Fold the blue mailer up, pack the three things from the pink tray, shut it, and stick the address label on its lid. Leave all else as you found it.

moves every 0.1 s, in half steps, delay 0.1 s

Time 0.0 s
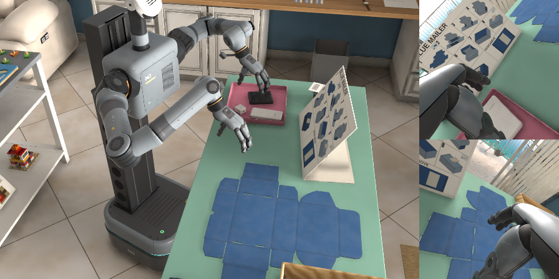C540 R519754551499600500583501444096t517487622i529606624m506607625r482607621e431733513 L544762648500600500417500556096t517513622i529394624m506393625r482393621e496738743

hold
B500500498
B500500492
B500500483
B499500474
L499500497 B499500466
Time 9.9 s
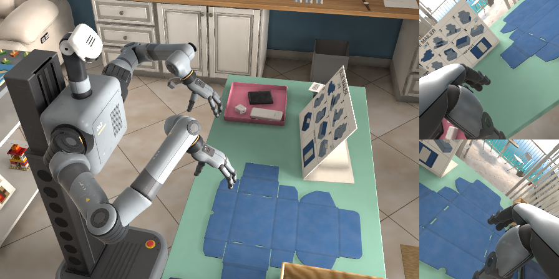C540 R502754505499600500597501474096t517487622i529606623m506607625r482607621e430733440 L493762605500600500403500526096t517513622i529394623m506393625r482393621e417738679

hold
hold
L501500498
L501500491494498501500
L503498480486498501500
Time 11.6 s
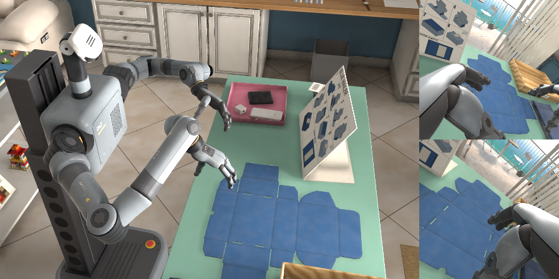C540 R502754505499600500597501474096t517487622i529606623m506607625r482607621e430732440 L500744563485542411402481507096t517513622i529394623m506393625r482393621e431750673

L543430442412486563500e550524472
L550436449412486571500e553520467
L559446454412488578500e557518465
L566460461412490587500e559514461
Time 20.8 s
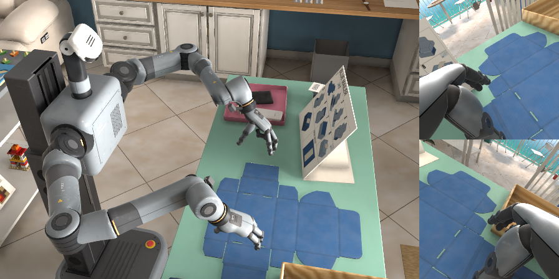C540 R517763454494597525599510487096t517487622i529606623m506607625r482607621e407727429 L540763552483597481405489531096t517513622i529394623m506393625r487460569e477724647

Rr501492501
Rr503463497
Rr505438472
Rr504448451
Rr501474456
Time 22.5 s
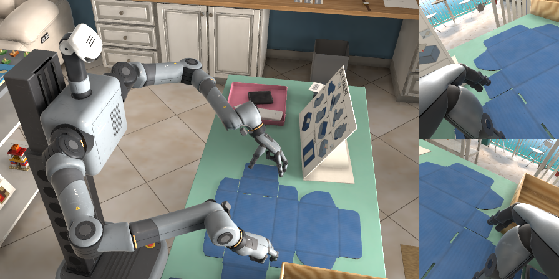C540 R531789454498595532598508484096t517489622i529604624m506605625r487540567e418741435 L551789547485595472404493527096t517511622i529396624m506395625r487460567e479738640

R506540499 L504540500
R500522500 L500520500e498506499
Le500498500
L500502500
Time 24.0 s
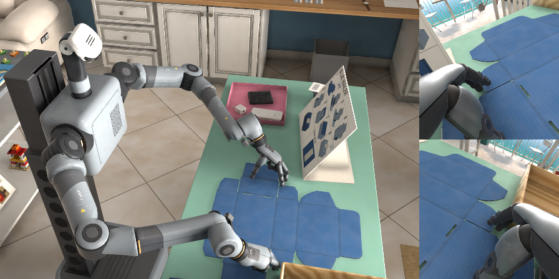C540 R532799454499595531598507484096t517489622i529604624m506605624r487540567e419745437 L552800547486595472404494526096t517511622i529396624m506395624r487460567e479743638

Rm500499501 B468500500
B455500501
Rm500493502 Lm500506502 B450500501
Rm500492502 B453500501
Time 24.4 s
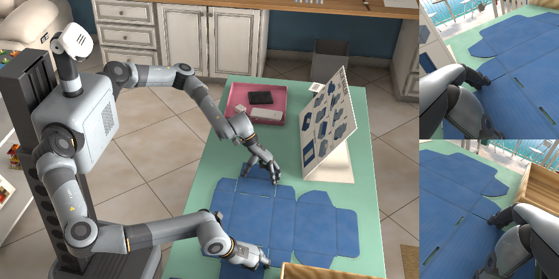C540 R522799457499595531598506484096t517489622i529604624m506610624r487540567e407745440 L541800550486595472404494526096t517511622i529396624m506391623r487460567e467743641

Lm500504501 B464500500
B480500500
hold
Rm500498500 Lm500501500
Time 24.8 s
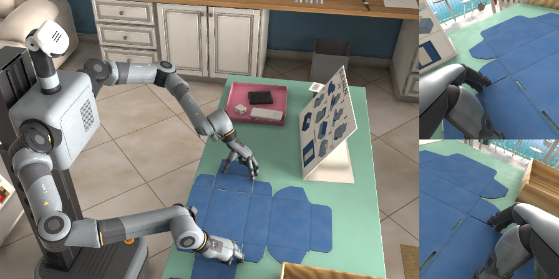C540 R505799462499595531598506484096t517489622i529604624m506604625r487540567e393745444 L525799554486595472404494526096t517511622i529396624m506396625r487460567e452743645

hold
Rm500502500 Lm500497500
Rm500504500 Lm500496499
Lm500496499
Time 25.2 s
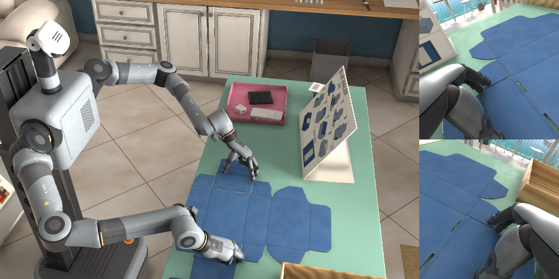C540 R506799461499595531598506484096t517489622i529604624m506601625r487540567e393745444 L525799554486595472404494526096t517511622i529396624m506398625r487460567e452743645

Rm500504499 Lm500496499
Rm500505499 Lm500497500
Rm500505499
R500502500500500500500m500504500
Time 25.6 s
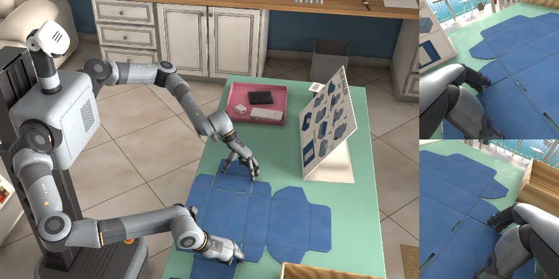C540 R506799461499595531598507484096t517489622i529604624m506603625r487540567e393745444 L525800554486595472404494526096t517511622i529396624m506395624r487460567e452743645

R491500511 L492502509
R477500526m500502500 L475502525
R465500537 L464502536
R459502543m500498500 L460502539m500502501
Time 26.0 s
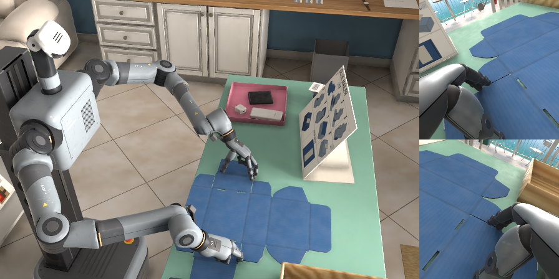C540 R504799464499595531598506484096t517489622i529604624m506609624r487540567e390745443 L523800556486595472404494526096t517511622i529396624m506392624r487460567e451742648

R460502541 L461502537m500503501
R463502541m500497501 L461502537m500503501
R463502541m500497501 L463502538m500504501
R462504540m500496501 L463502538
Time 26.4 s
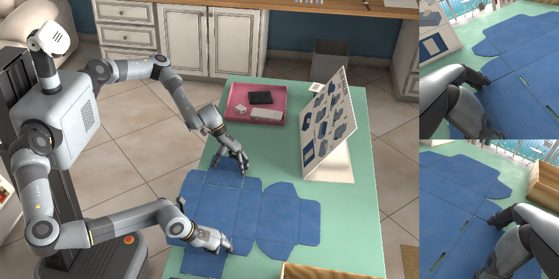C540 R496799472499595531598506484096t517489622i529604624m506608624r487540567e384746441 L516800564486595472404494526096t517511622i529396624m506392624r487460567e444741658

R462504540m500495501 L461504537m500504500
R462504543m500495501 L461504537
R462504543m500495501 L461504537
R463506541 L462504535e472468530
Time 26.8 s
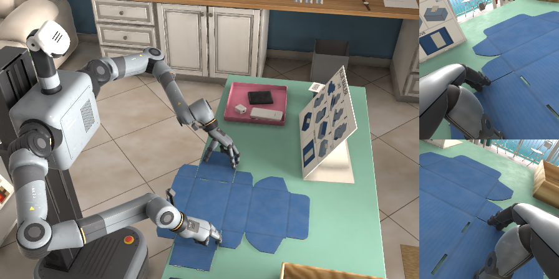C540 R488799480500595531598506483096t517489622i529604624m506607624r487540567e378747439 L508800572487595471404494526096t517511622i529396624m506395624r487460567e438737666

R471506532e490496496 L472504527e480474521
Rm500496501e497494498 Lm500502501
L497504501
hold
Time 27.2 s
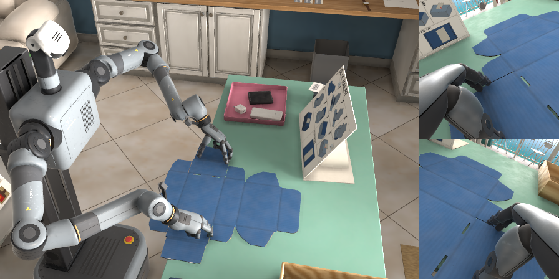C540 R482799488500595531598505483096t517489622i529604624m506605625r487540567e375746439 L501800579487595471404494526096t517511622i529396624m506395624r487460567e433732671

Lm500501501
R503500480
R509492451 Lm500501501
R511496441
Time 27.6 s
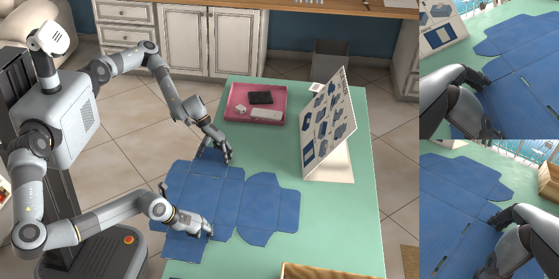C540 R482799487500595531599506484096t517489622i529604624m506604625r487540567e375746438 L501799578487595471404494526096t517511622i529396624m506395625r487460567e433732671

R507506462m500502499
R497512486m500503499 Lm500500501
R488506500 Lm500499500
R482506503m500502500
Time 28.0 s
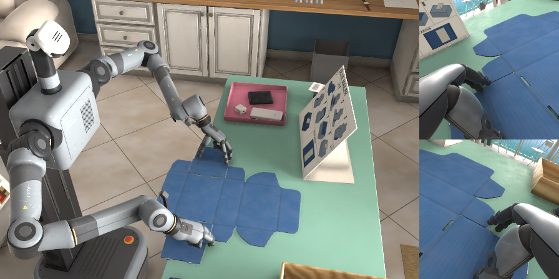C540 R483799478499595532599506484096t517489622i529604624m506604624r487540567e374743437 L501799578487595472404494526096t517511622i529396624m506396625r487460567e433732671

R480504502
R479504504m500498501 L493504500
R481504505 L482504503
R485504505501500503500m500496501 L481504505501502503500
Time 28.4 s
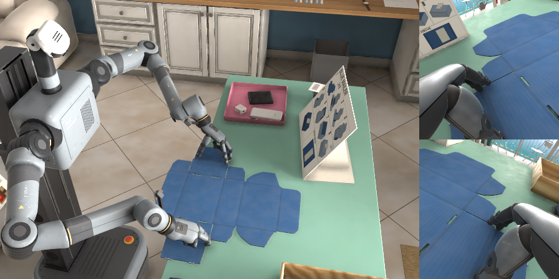C540 R479799479500595531599506484096t517489622i529604624m506608624r487540567e370742436 L501799578487595472404494526096t517511622i529396624m506394625r487460567e432732671

R492504502 L489504503
Rm500495501 Lm500504500
hold
Rm500495501 L498502499t500498501m500503501
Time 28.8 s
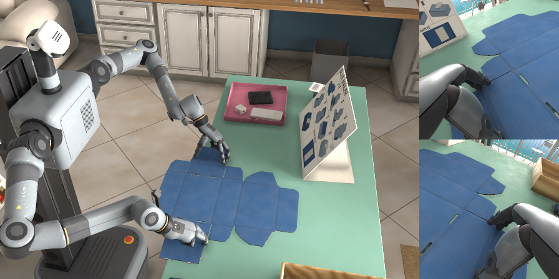C540 R477799479499595531599506484096t517489622i529604624m506607624r487540567e369742436 L498800579486595472404494527096t517511622i529396624m506392624r487460567e431731672

R506490499504502505500m500495501 L494476494503504499500t500490501i499506501m500501501
R518464494509504505500 L490438489503512495500t500491501i499511501
R535450489516510508500m500498500 L476432471507530485500i500505500
R547454484524514510500m500502500 L455462451512554472500t500497500i500503499
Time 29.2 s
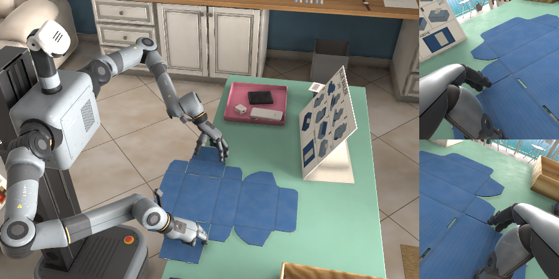C540 R478798479498594533598508483096t517489622i529604624m506603625r487540567e370740436 L498796578486595473404494529091t517505624i528400625m506394625r487460567e431728673

R555468482535518512500 L442490438515570464500i500499500m500501500
R563476478541522513500 L439498435516576463500t500489501i500504501m500506501r500500499
R566482477544526516500 L439502435517576461500t500499500i500502500m500502500r500501500
R567484478546526517500 L438502436517574461500m500506500r500501500
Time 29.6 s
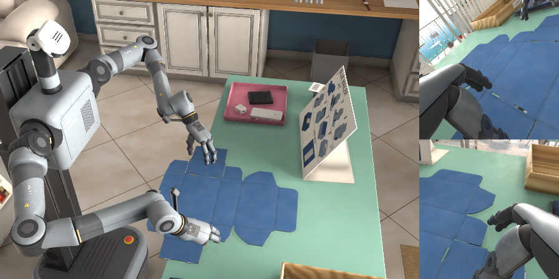C540 R490788476496583556594522474096t517489622i529604624m506604625r487540567e379741438 L487789567500599487430510571081t517498624i528405625m506396625r487460567e433727672

R566486480544524516500 L437502438516574463500m500509499r500500501
R565490481543524514500 L439502439516574463500t500490500i500503500m500504500r500499499
R566498484538522514500 L440514442515572464500t500501500i500501500r500499500e537502466
R566506484537518513500 L447532449513564468500t500502500m500501500
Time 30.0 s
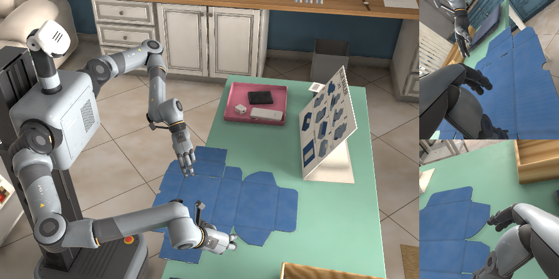C540 R505784472501559581584543468096t517489622i529604624m506604625r487540567e393746444 L474789553524597492482512598075t517497624i528408625m506404625r487460567e439730666

R567512487534516509500 L464546464509544477500t500506500i500498500m500504500
R566520491529514506500 L486552484504520490500
R549520497518510504500 L498544499m500502500
R521512501 L499530502
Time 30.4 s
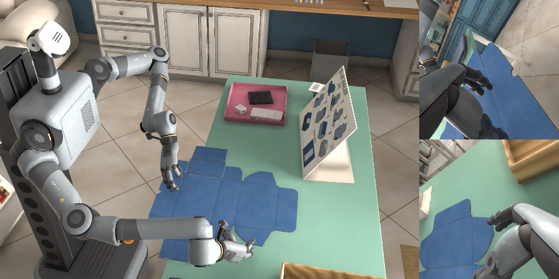C540 R519786470507536593577557472096t517489622i529604624m506604625r487540567e410747456 L467798545537592489517505598076t517499624i528407625m506406625r487459567e444735660

R504502498500502500500 L499518502
L497514501
L500514500
L502516501
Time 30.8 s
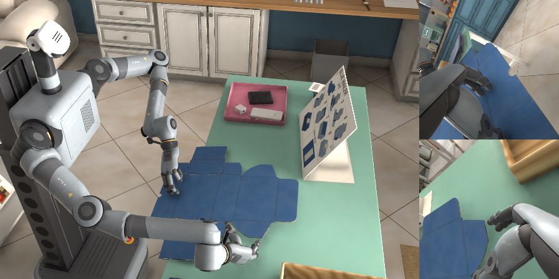C540 R522787470508533594576559473096t517489622i529604624m506604625r487540567e414745460 L466802545537592489518505598077t516500624i528407625m506407625r487459567e443738660

L500514500t501500499
hold
hold
Lt501499500
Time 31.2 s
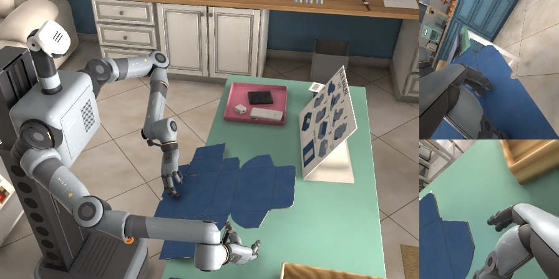C540 R522787470508533594576559473096t517489622i529604624m506604625r487540567e414745460 L466805545536593489517505598077t516500623i528407625m506407625r487459567e443739660

hold
R502500513 Lt501500501i500499500m500499500
R507498535
R510498553
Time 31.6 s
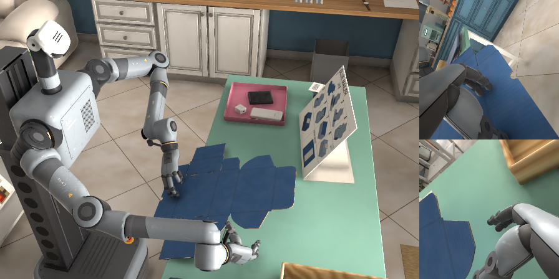C540 R522787471509533594576559473096t517489622i529604624m506604625r487540567e413746460 L466805545536593489517505598077t517500623i528407625m506407625r487459567e443739660

R511498558e495506497
R511500558
R512498557 Lt501500500
R508498545 L503496499
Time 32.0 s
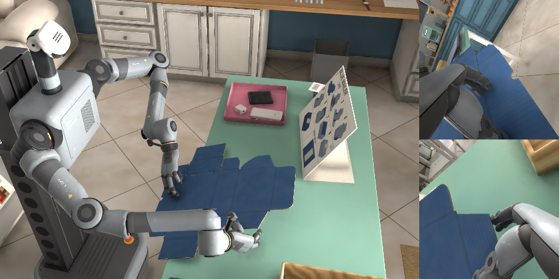C540 R525787482509533594576558472096t517489622i529604624m506604625r487540567e413748460 L466805545536593489517505598078t517500624i528406625m506406625r487459567e443740660

R504498521 L507486500
L522472495
L541458490
L562458487t499500500
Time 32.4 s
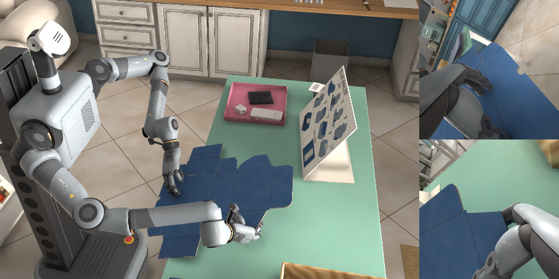C540 R526787488508533594576559473096t517489622i529604624m506604625r487540567e413748461 L469802545536593489517505598078t518500624i528406625m506406625r487459567e444737659

L578466484
L583476483
L581486482
Rm500501499 L562502487
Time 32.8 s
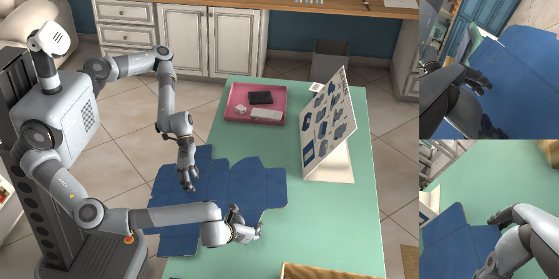C540 R526787488509533594576559473096t517489622i529604624m506605625r487540567e413748461 L484795542536593489517505598078t517500624i528406625m506406625r487459567e450729654

L535518493
L514528499
L507530500
L503532499
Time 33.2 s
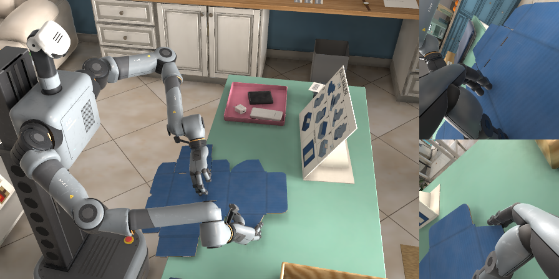C540 R526787488509533594576559473096t517489622i529604624m506606624r487540567e413748461 L493798540536593489517505598078t517500624i528406625m506406625r487459567e453730649

L503534499
Rm500499501 L501532503
Rm500498501 L504532505t503497501
Rm500497501 Lt503496501
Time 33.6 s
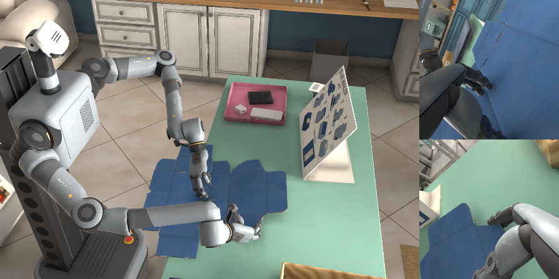C540 R525786488509533594576558473096t517489622i529604624m506607624r487540567e413748461 L493800539537592489517505598081t514503623i528406625m506406625r487459567e453732648

Lt504495501
Rm500497500 Lt503496501
Rm500497500 Lt503493501i500502500m500502500r500500499
R506504499m500497500 Lt503489502i500505501m500505500r500500497
R508506498
R510508499m500497501 Lt503490502i500504501m500502500r500500497
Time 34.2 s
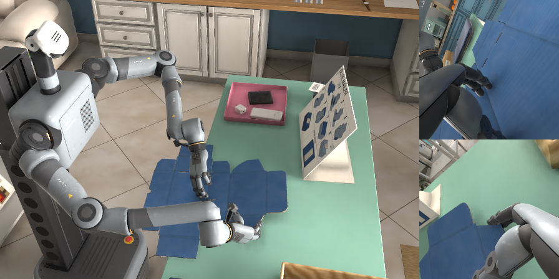C540 R525786488509533594576558473096t517489622i529604624m506605624r487540567e413748461 L493800539537592489517505598080t514503623i528406625m506408625r487459565e453732648

Lt503492501m500499500r500500497
Lr500500497
Rm500499500 Lt503491501r500500497
Li500504500r500500497
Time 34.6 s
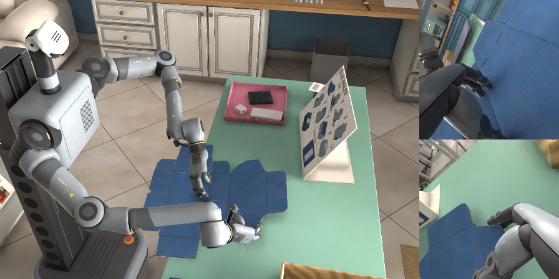C540 R526787488509533594576558473096t517489622i529604624m506604625r487540567e414748462 L493800539537592489517505598079t514503623i528406625m506409625r487459561e453732648

Ri501507497 Lt503492501r500499498
Ri501506498 Li500503500
Ri501506498 Lt503493501m500499500r500499500
Ri501505497 Lt503494501i500502501r500500501
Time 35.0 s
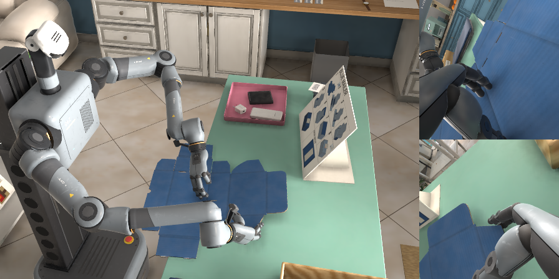C540 R526787488509533594576558473096t517489622i529608623m506604625r487540567e414748462 L493800539537592489517505598079t514503623i528406625m506409625r487458559e453732648

Ri501505497 Lt503495501m500498500r500501502
Li500501500r500501503
Lt503496501r500501503
Ri501506497 Lt503494501i500502500
